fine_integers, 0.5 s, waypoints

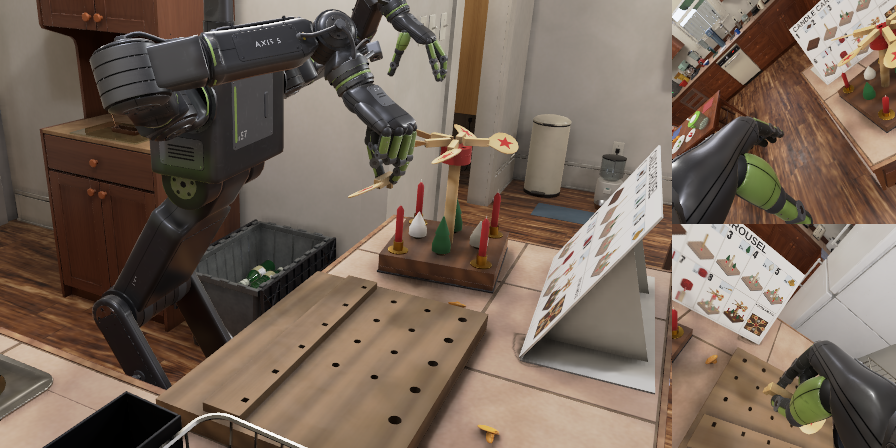R 495 -262 261, -1 0 -100, 99 -17 -1, 1, tips 15 35 124, 16 57 125, 7 45 62, -10 43 56, -22 42 51. L 340 340 321, 0 0 -100, -100 0 0, 96, tips 15 12 123, 21 -106 124, 4 -106 125, -13 -107 122, -28 -104 102. Base. Camera 813 -1186 563, -37 85 -37, 91 41 3
49476,-26194,26103,-23949,-20237,61,107,1505,3475,12396,1603,5657,12491,680,4508,6226,-973,4273,5578,-2209,4184,5101,33994,33957,32088,22216,-22191,-31,9600,1504,1198,12309,2109,-10566,12424,399,-10620,12530,-1253,-10688,12155,-2814,-10437,10222,0,0,0

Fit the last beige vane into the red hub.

52498,-12399,30802,-16888,-26498,5,0,1672,4660,12006,1791,4474,12057,677,4506,6210,-987,4218,5627,-2178,4185,5102,34016,34015,32068,22209,-22182,-27,9600,1504,1198,12309,2109,-10565,12424,399,-10619,12530,-1253,-10688,12155,-2814,-10437,10222,3,0,1
